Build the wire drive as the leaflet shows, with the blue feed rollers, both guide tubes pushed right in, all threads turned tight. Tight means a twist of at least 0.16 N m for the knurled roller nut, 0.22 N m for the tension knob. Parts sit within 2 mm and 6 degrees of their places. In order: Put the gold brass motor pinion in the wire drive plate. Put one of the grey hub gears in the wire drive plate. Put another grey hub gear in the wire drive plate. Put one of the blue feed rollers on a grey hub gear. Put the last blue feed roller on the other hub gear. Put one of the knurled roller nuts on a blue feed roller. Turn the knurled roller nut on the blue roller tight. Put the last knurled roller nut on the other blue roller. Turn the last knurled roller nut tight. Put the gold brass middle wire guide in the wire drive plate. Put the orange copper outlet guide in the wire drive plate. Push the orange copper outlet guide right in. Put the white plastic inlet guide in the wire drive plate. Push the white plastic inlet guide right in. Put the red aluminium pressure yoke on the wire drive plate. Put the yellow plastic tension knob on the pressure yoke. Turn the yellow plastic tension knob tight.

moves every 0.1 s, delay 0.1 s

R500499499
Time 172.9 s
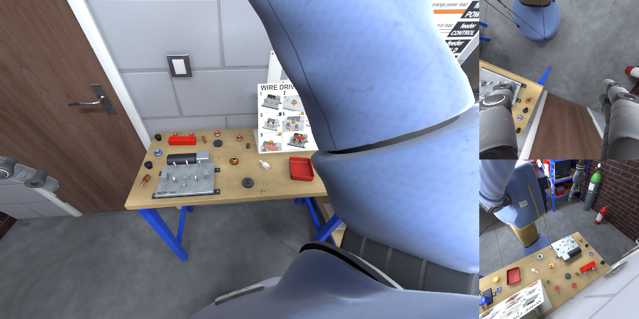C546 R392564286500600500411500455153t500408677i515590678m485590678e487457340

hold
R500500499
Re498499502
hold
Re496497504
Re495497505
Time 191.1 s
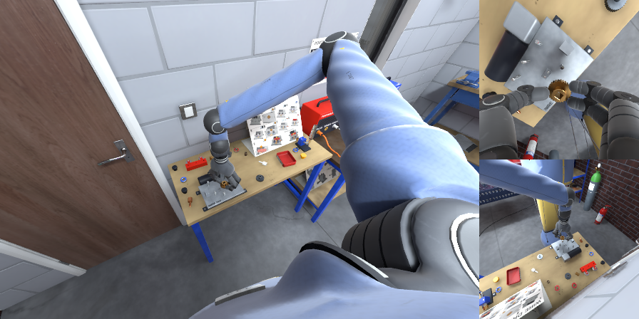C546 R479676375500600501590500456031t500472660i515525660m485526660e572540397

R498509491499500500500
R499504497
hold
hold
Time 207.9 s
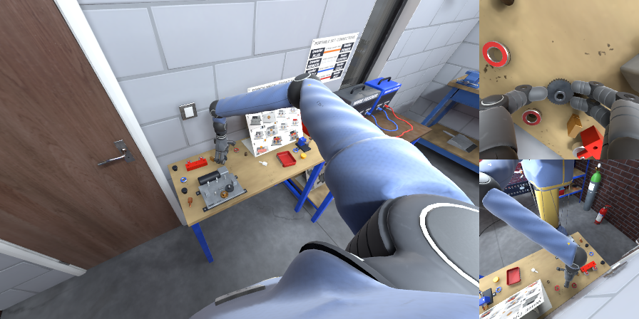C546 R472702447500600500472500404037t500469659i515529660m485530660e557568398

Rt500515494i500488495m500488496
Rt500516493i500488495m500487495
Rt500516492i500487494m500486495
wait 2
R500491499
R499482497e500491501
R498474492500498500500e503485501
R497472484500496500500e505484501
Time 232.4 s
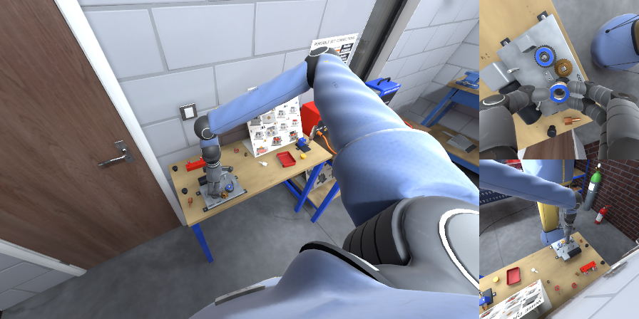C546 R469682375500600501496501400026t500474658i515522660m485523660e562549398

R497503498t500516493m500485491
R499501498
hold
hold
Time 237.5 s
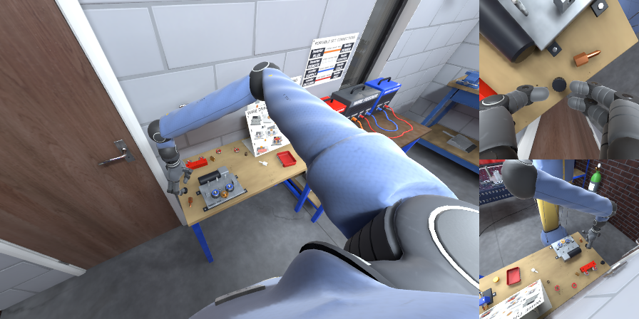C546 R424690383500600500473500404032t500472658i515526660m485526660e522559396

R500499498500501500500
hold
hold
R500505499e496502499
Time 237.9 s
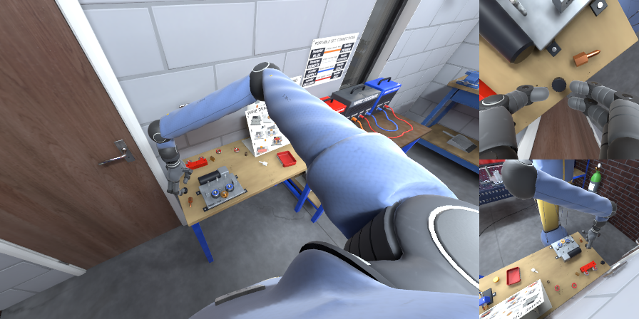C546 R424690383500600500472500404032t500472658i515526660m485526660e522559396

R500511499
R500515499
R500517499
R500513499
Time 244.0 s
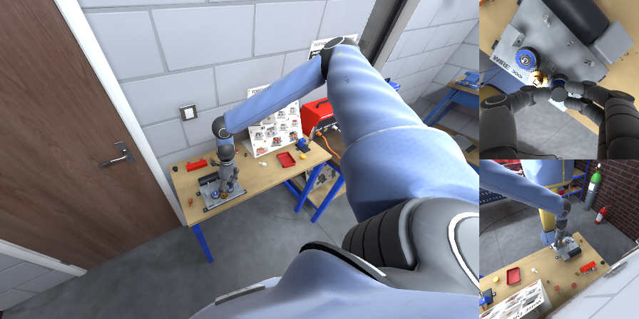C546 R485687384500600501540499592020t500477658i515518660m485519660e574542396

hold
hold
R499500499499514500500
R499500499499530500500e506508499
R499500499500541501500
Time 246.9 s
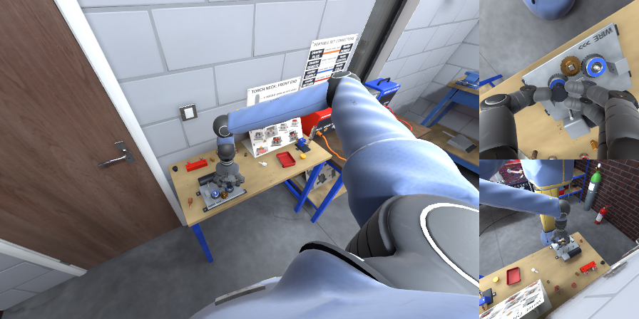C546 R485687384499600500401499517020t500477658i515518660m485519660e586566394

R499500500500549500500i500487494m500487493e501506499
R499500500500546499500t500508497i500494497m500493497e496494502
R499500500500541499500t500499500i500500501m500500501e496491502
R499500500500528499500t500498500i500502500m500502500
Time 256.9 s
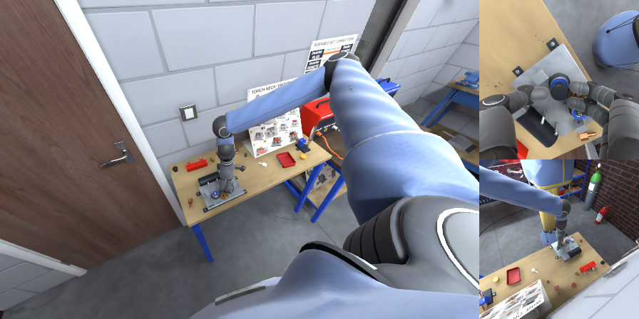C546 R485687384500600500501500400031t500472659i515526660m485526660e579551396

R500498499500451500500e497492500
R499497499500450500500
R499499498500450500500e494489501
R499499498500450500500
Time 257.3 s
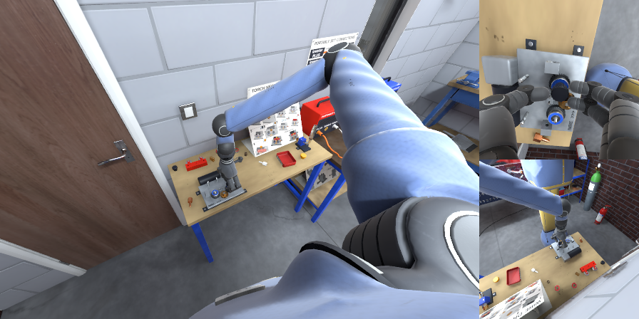C546 R485685384500600500561500421031t500472659i515526660m485526660e578545396

R499499499500450500500
R500500498500451500500
R500498499500451500500e494488500
R500498499500450500500t500502500i500498500m500499500
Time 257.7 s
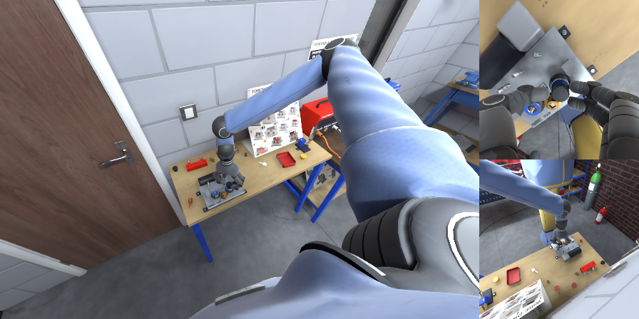C546 R485687384500600500600500491031t500472659i515526660m485526660e574541396

R499498499500454500500t500505500i500495500m500495500e503505499
R500498498500462500500e516523499
R501499499500475500500t500504500i500495500m500495500e515524499
Rt500498500i500495500m500495500
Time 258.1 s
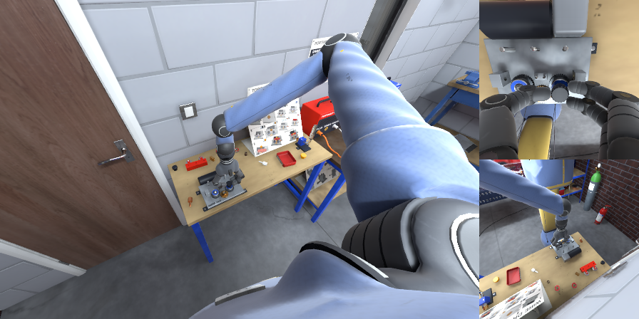C546 R485685384500600500588500547024t500476659i515522660m485522660e576542396

Ri500495500m500500501
Ri500495500m500501500
Ri500495500
R499499498500510500500t500506498i500497498m500496498
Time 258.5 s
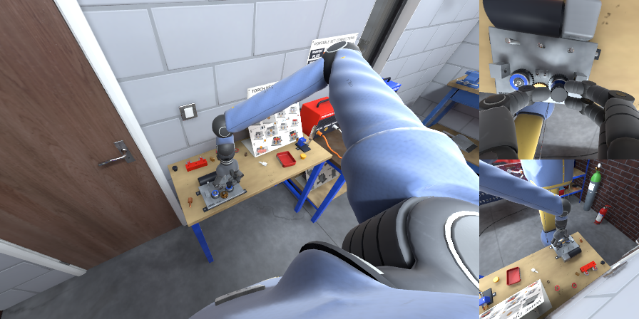C546 R485686384500600500584500555023t500474659i515518660m485521660e577545396

R500498498500524500500t500511495i500493496m500491496
R500499498500537500500t500516492i500489493m500486494
R499498498500546500500t500516491i500487492m500486493
R499498498500549500500t500516492i500486493m500485494e504510499
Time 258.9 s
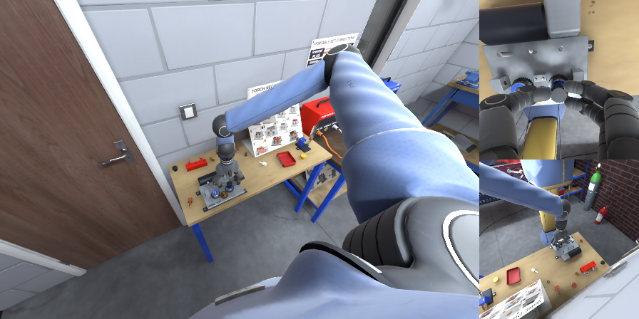C546 R485686384500600500598500518020t500477658i515517660m485520660e579549396

R499498498501550500500
R498498498501551500500m500485493
R498499498501551500500i500486492m500484493
R498499498501551501500e507509499
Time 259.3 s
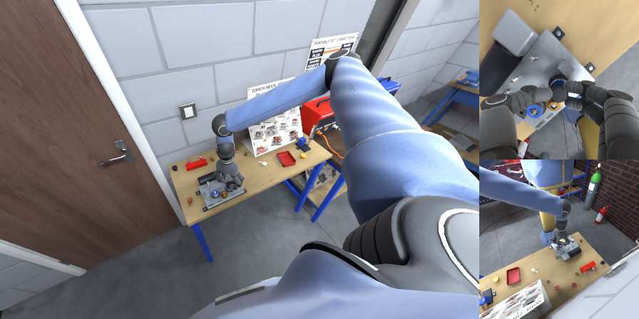C546 R485685384501600500585499447019t500477658i515517661m485520660e581552395

R498499498501550501500
R498499498501550501500
R497499499501551500500
R497499499501551500500e505509499
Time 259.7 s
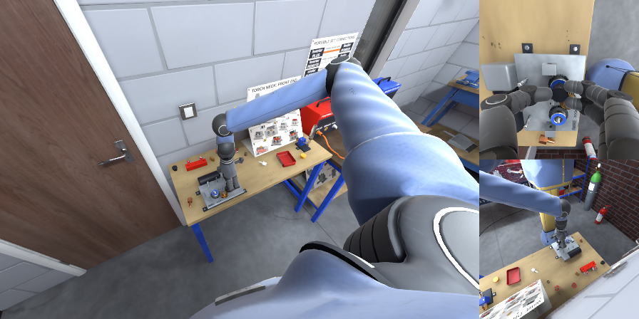C546 R485685384500600500527500404019t500477658i515517661m485520660e583556395

R497499499501550500500
R497499499501550500500e504507499
R497499500501551500500
R497499500502550500500
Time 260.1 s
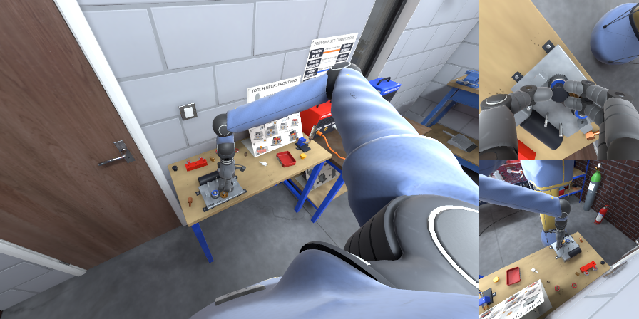C546 R485685384500600499464499407019t500477658i515517661m485520660e584559395

R497499500502549500500e502507499
R498499501501548499500
R498499501501548499500
R498499501501549499500
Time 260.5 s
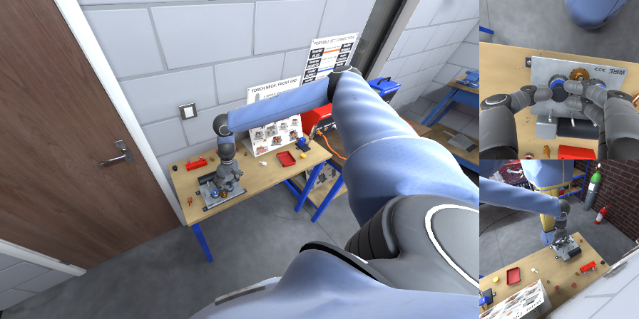C546 R485685384500600500408500461019t500477658i515517661m485520660e585563394

R498499501501549499500e503508499
R499499501500549499500
R499499501500549499500e502506499
R499499501501548499500
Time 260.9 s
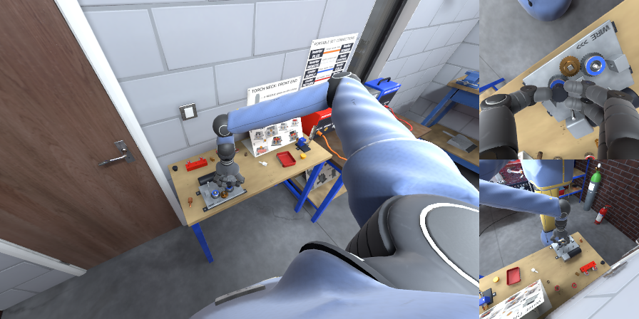C546 R485686384500600500403500523019t500477658i515517661m485520660e586566394

R499499501501546499500t500510495i500491495m500490495e499498501
R500499501500542500500t500502499i500498499m500498499e496488502
R500499501500532500500t500499500i500501500m500501500
R500499501500517499500t500498500i500503500m500503500
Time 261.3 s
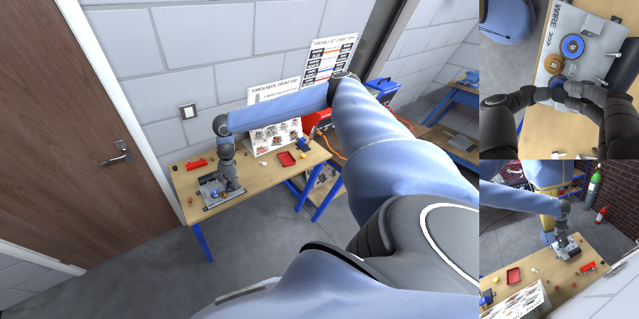C546 R484685384499600501438499578020t500476658i515517660m485520660e586564394

R501499500t500497500i500505500m500504500
Rt500495500i500509500m500506500
Ri500509500m500504500
Rt500499500i500505500
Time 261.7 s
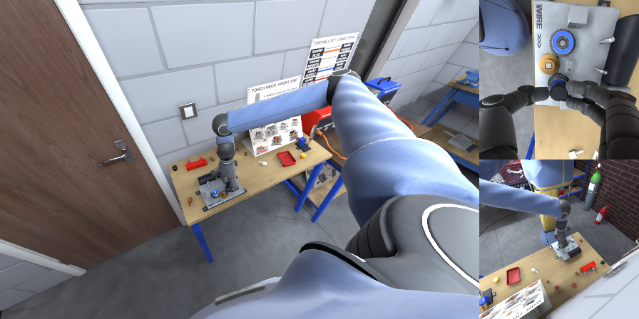C546 R485685384500600500450500587028t500472659i515522661m485524660e585564394

Rt500501500
Rt500502500
hold
hold
R499498499500486500500
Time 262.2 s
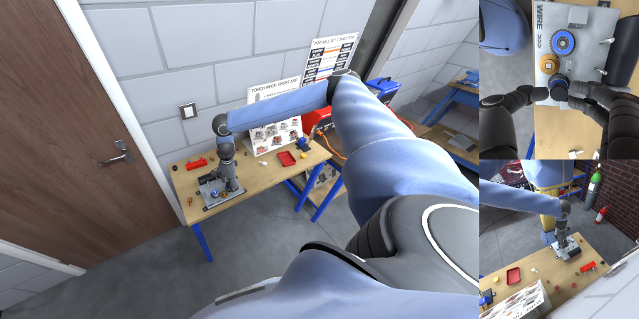C546 R485685384500600500450500586032t500472659i515527661m485526660e585564394

R499498499500471500500e502496500
R499499499500460500500
R500499499500455500500e500494500
R500499498499452500500
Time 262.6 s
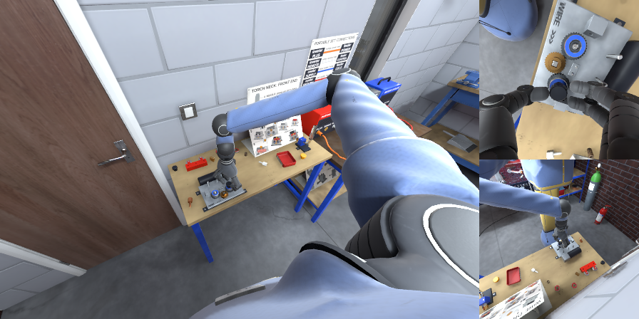C546 R485685384500600501422500563032t500472659i515527661m485526660e585563394

R500498499499452500500e498491501
R500499499500452500500
R500498499500452500500
R500498499500452500500e499492500
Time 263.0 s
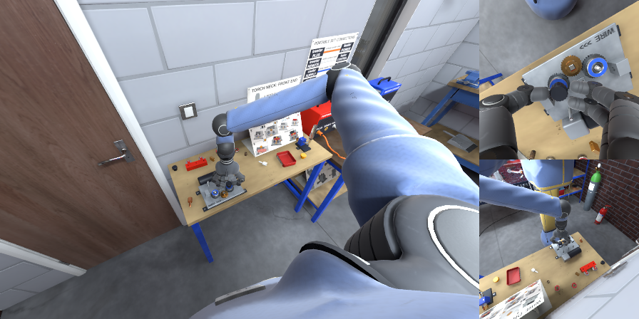C546 R485685384500600500400500497032t500472659i515527661m485526660e584558395

R499499499500452500500
R499498499500452500500
R500500498500452500500e498494501
R499498499500453500500
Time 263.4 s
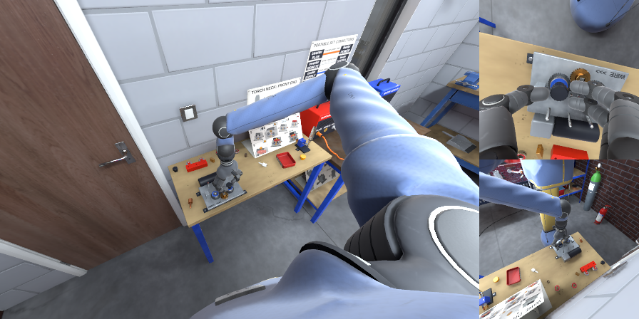C546 R485688384500600500427500432032t500472659i515527661m485526660e583558395

R499498499500452500500
R499497499500452500500
R500499498500452500500
R499499499500452500500e494489501
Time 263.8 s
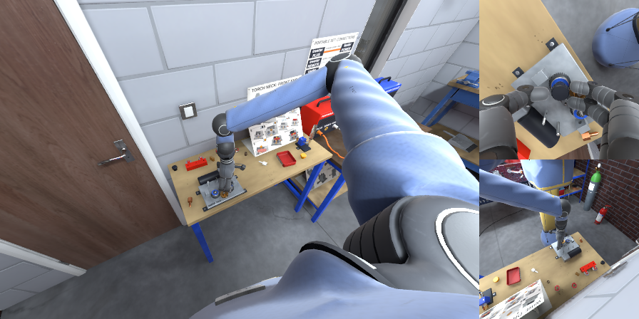C546 R485685384500600500489500401032t500472659i515527661m485526660e581552395

R499498499500452500500
R499498499500452500500
R500499498500452500500e497493500
R500498499500452500500
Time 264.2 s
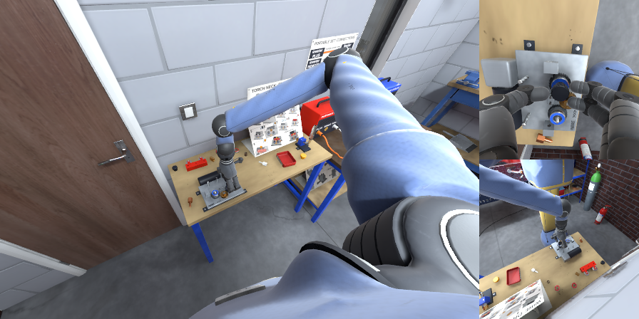C546 R485685384500600500557500418032t500472659i515527661m485526660e579549396

R500498499500452500500e495491500
R499498499500451500500
R499499498500450500500e494489501
R500499498500450500500
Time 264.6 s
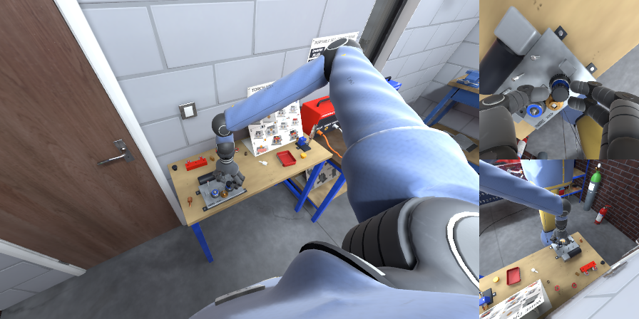C546 R485684384500600500597500476032t500472659i515527661m485526660e577543396

R500498499500450500500
R500500498500450500500e495491500
R499498499500450500500
R499498499500450500500
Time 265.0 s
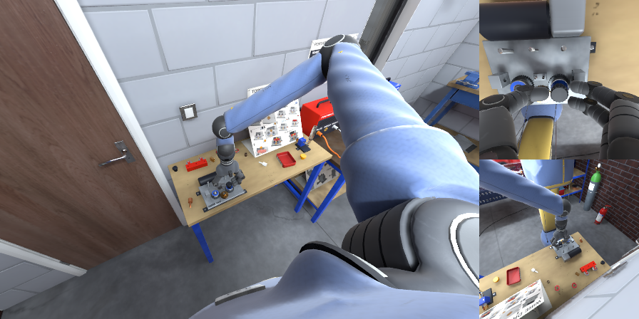C546 R485686384500600500588500548032t500472659i515527661m485526660e574540396

R500498499500450500500i500499500m500499500
R500498498500454500500t500505500i500494500m500495500e501501499
R500499498500460500500e505508499
R500499499499473500500i500494500m500495500
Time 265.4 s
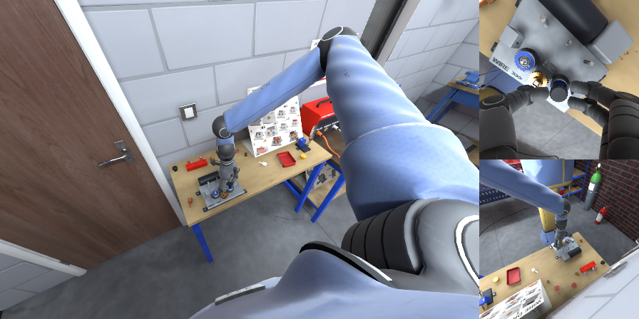C546 R485685384500600501527500596027t500474659i515524661m485524660e573537396

R500498499500488500500t500498500i500494500m500495500
Ri500494500m500495500
Ri500494499m500500499
Ri500494499m500500499
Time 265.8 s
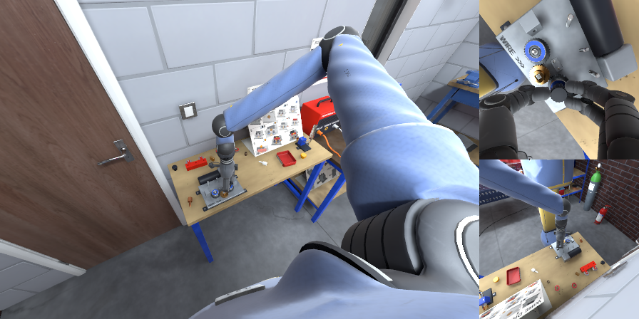C546 R485684384500600501510500600023t500474659i515518661m485520661e573536396

R500499498500509499500t500506498i500497498m500496498
R500499498500523499500t500512495i500493496m500491497
R500499498500536500500t500517492i500488493m500486494
R500499498500545500500t500517491i500487492m500486493
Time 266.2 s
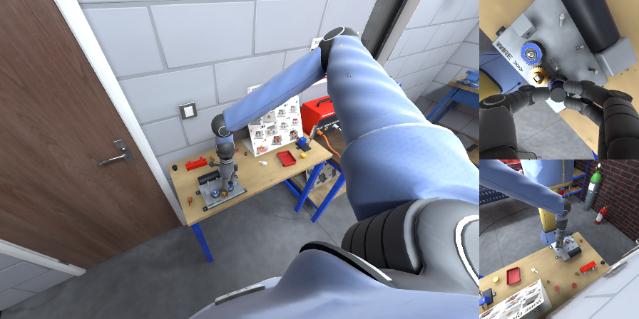C546 R485684384500600500525500597020t500475658i515516661m485519660e573537396

R500499498500549500500t500517491i500485492m500484493e508513500
R499499498500551500500
R499499498501551500500
R499499498501551501500e508511499
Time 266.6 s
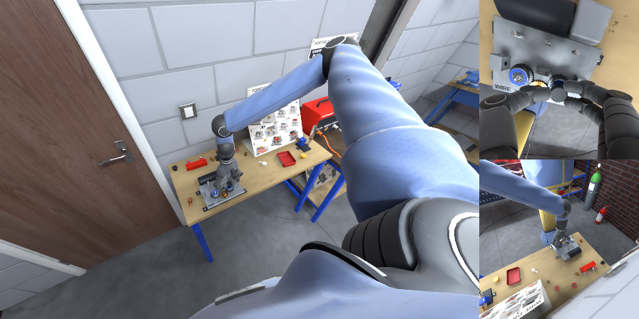C546 R485685384501600500586499551019t500476658i515516661m485519660e576544396

R499499498500551501500
R498499498500550501500
R498499498500550501500
R498499498501551501500e508511498
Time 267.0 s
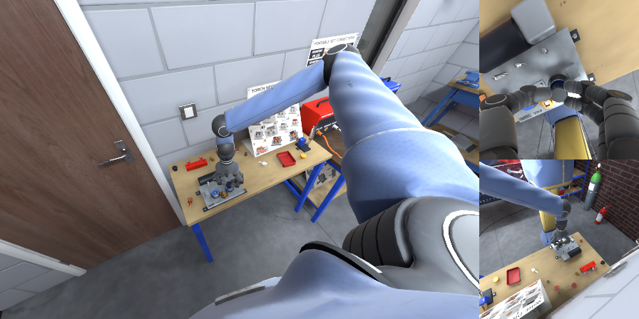C546 R485685384501600500598499480019t500477658i515516661m485519660e579549396

R498499498501551501500
R497499499501550501500
R497499499501550500500
R497499499501551500500
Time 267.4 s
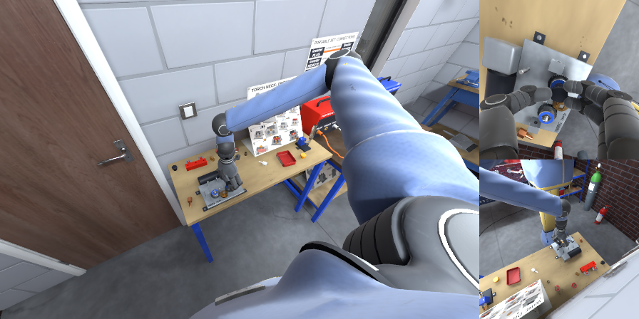C546 R485685384501600500559499419019t500477658i515517661m485519660e581552395

R497499499501551501500
R497499500501550501500e505506498
R497499500502550500500
R497499500502551500500
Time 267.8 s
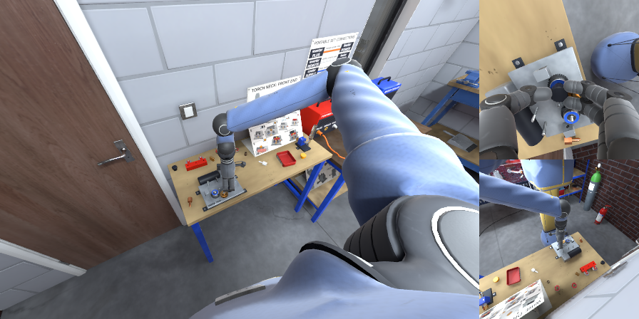C546 R485686384500600499498499400019t500477659i515517661m485520661e583556395

R497499500501551500500e504510499
R498499501501550500500
R498499501501549499500
R498499501501548499500e501508499
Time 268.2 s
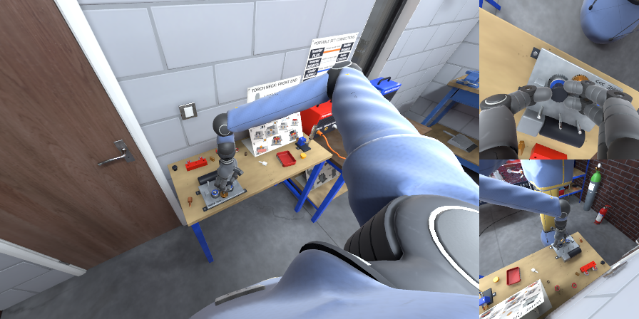C546 R485684384499600499425499434019t500477659i515517661m485520661e585559395

R498499501502548499500
R498500502502547499500e500505500
R499499502501542499500t500516492i500485491m500483491
R499499503501532499500t500516491i500487492m500483492
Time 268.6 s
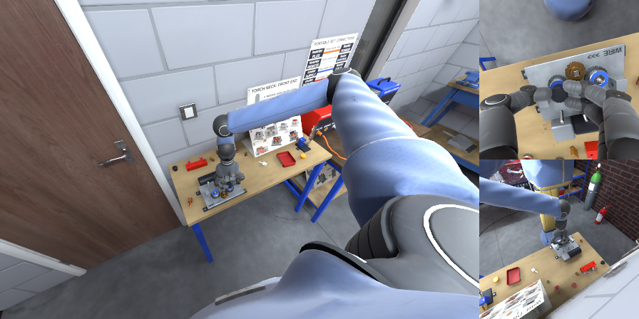C546 R485685383499600500400499495018t500477658i515514661m485521661e585562395

R499499504501517499500
hold
hold
Rt500513494i500492495m500486494
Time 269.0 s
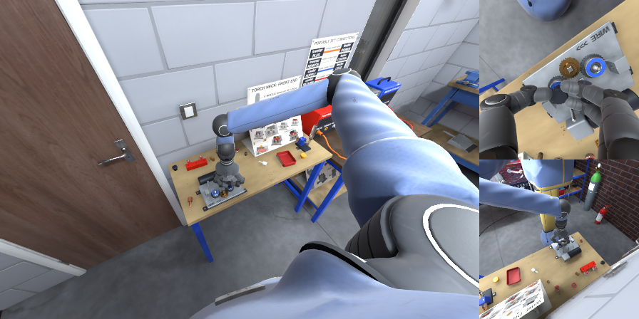C546 R485685383500600500401500515017t500477658i515511660m485521661e585563395

Rt500505498i500497498m500494498
Rt500499500i500501500m500501500
Rt500498500i500502500m500502500
Rt500497500i500504500m500503500
R500498505500501500500t500496500i500505500m500504500
Ri500505500
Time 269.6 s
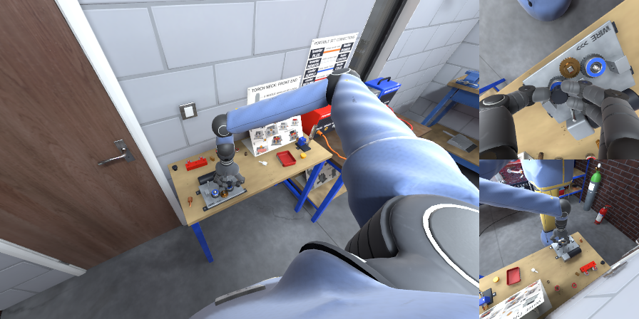C546 R485685383500600500401500515021t500474658i515512659m485524661e585563395

Rt500499500i500505501m500501500
Rt500502500i500505501
hold
hold
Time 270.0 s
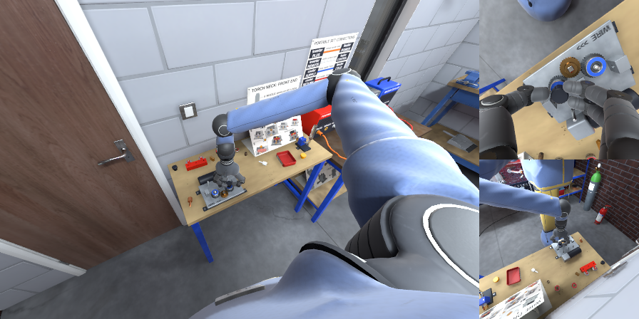C546 R485685383500600500401500515026t500473658i515517660m485526661e585563395

hold
hold
R499497498
R499496498i500498500
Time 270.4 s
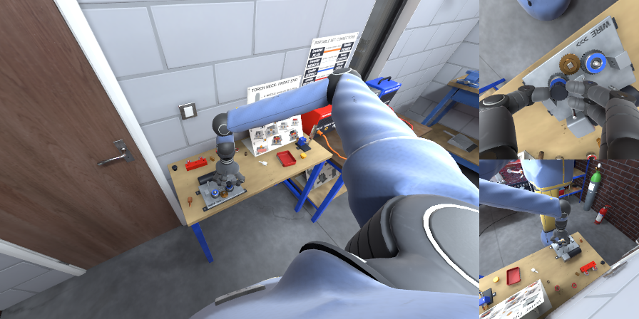C546 R485685384500600500401500516027t500474658i515520661m485526661e585563394

R499490498t500501499i500497499e499487501
R499483499t500499500i500502499m500502500e498475501
R497477500500499500500t500498500i500508499m500502499e499477501
R493476502500498500500m500501499e497483502
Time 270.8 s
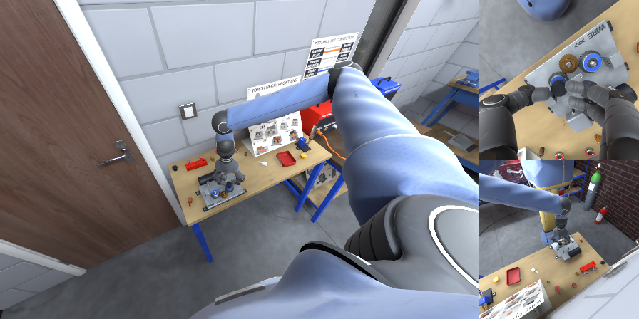C546 R485681384500600500401500516027t500474658i515520660m485526661e584559394

R486484505500495500500e491492503
R476489511500491500500i500502500e481495505
R467499514500487500500e471500507
R460502517501484501500
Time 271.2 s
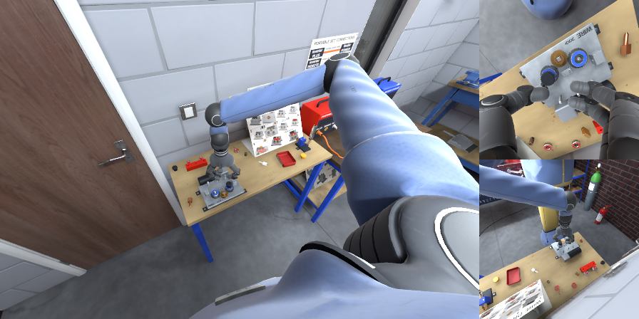C546 R475675389499600500400499503032t500472658i515527660m485527660e576552397

R454503520501482501500t500500501
R451503521501480501500e456500506
R450503522502480502500e457500504
R451504522503480502500e458501503
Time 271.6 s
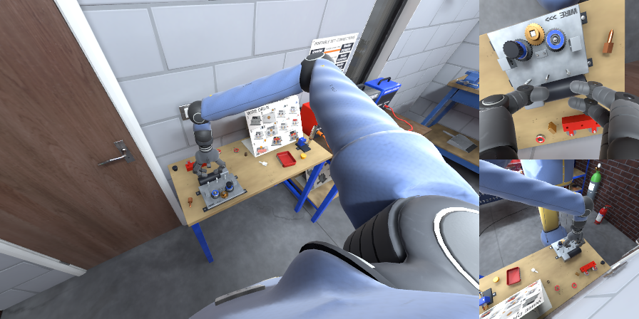C546 R458677396498600501402499478033t500472659i515527660m485527660e562553398

R451505522503480502500e457503501
R450504523503480502500e455502499
R450505523503480502500e455503498
R450505523503480502500e454503496
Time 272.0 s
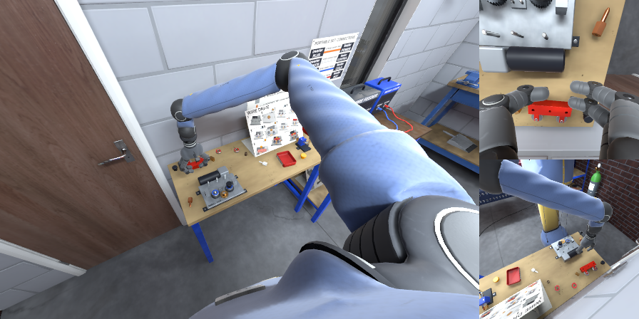C546 R434680408496600503415498447032t500472659i515527660m485527660e538552398

R450506522503480502500e453504495
R451506522504480502500e453505493
R453506521503481502500e453505491
R457505519503483501500
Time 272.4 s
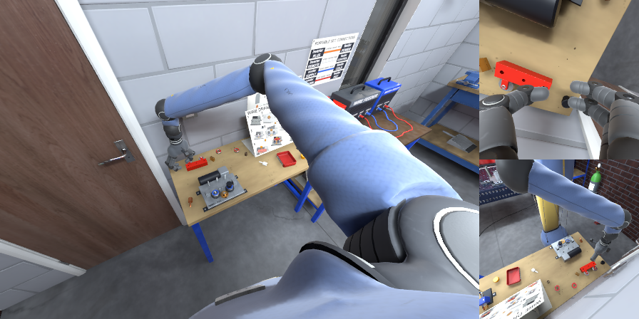C546 R413683417493600504434498425032t500472659i515527660m485527660e518553395

R465508516503486501500
R473510512503490501500
R485511507502494501500
R493510502
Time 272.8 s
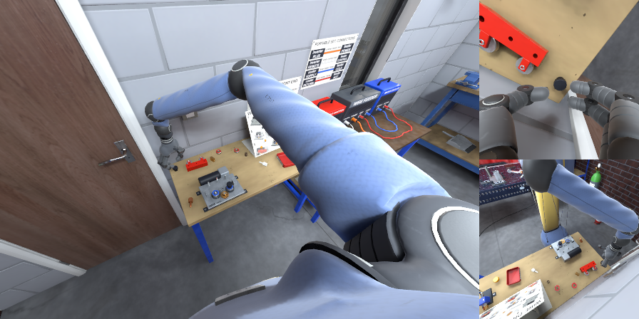C546 R402687423492600505447499415032t500472659i515527660m485527660e506556391

R498506500501499500500
R500502499
hold
hold
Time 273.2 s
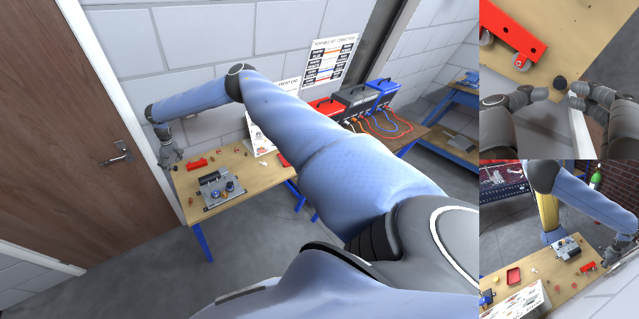C546 R401690423492600505448500414032t500472659i515527660m485527660e503558390

hold
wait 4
R500505499
R500511499
R499516498
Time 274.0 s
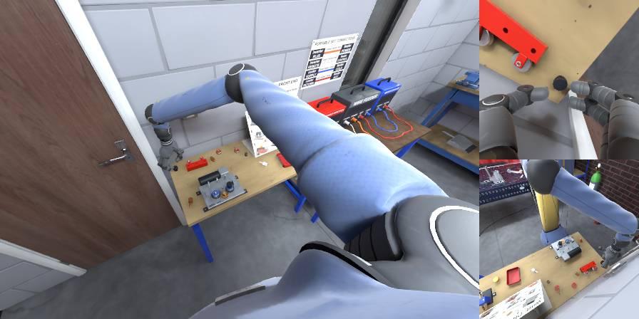C546 R401692424492600505448500415032t500472659i515527660m485527660e503560390

R499516499
R500514499
R500508499t500504500i500496500m500495500
R500503498t500505500i500495500
